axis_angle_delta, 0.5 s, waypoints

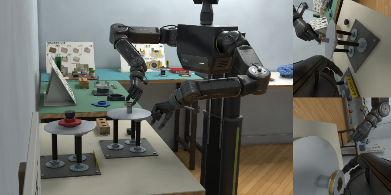R 511 -2 220, 56 -10 -82, 18 98 0, 31, tips 12 10 105, 13 69 106, 5 37 53, -8 36 48, -18 35 43. L 559 252 181, 57 -10 -82, 18 98 0, 36, tips 12 -6 104, 13 -72 105, 5 -37 62, -8 -34 56, -18 -33 50. Base. Camera 1575 1510 649, -59 -78 -21, -80 60 2

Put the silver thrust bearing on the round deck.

right position: 0.0 0.0 -1.4; rotation: 0.19 -0.30 -0.93 0.3; gripper: 1.6; thumb: 0.1 1.2 -0.1; index: 0.1 -1.2 -0.1; middle: 0.0 0.0 0.0; ring: 0.0 -0.1 0.1; little: 0.0 0.0 0.0
left position: 0.0 0.0 0.1; gripper: 3.4; thumb: 0.0 0.0 0.0; index: 0.0 0.0 0.0; middle: 0.0 0.0 0.0; ring: 0.0 0.0 -0.1; little: 0.0 0.0 0.0
base: 0.0 0.0 0.0
